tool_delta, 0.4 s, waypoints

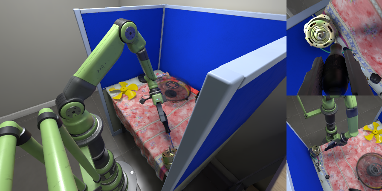R 102 503 387, 26 68 -68, 4 70 71, 31. Camera 646, 0 65 76, 100 0 0

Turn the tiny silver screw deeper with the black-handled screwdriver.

R498505500494503602469
